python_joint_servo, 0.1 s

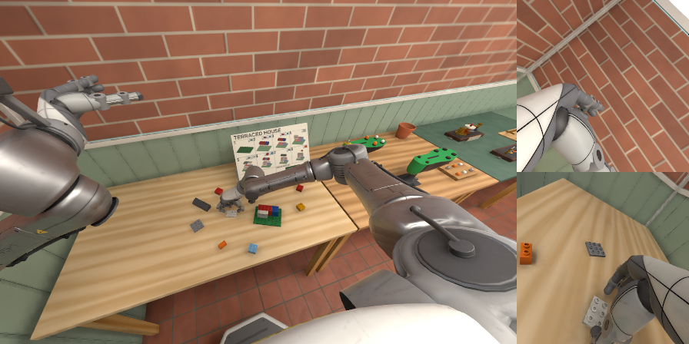R joints 58 43 -87 95 73 -28 -3, 602 -75 22, -7 3 -100, 36 93 0, 34, tips 14 16 126, 16 86 127, 7 47 80, -11 44 71. L joints 52 48 -41 144 -4 -89 157, 590 115 599, 70 -71 2, -71 -70 -1, 104, tips 9 10 133, 25 -112 135, 6 -113 135, -11 -113 131. Torso joints 820. Camera 133 -29 722, 67 -26 -70, -36 -93 0
right.servo_j([1.015, 0.758, -1.517, 1.664, 1.276, -0.497, -0.058])
right.gripper.move(0.034)
right.move_thumb(0.014, 0.016, 0.126)
right.move_index(0.016, 0.086, 0.127)
right.move_middle(0.007, 0.047, 0.080)
right.move_ring(-0.011, 0.044, 0.071)
left.servo_j([0.914, 0.837, -0.722, 2.511, -0.065, -1.547, 2.732])
left.gripper.move(0.104)
left.move_thumb(0.009, 0.010, 0.133)
left.move_index(0.025, -0.112, 0.135)
left.move_middle(0.006, -0.113, 0.135)
left.move_ring(-0.011, -0.113, 0.131)
torso.move(0.820)

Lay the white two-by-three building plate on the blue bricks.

right.servo_j([1.014, 0.754, -1.518, 1.657, 1.277, -0.496, -0.061])
right.gripper.move(0.035)
right.move_thumb(0.014, 0.016, 0.125)
right.move_middle(0.007, 0.046, 0.080)
right.move_ring(-0.011, 0.044, 0.072)
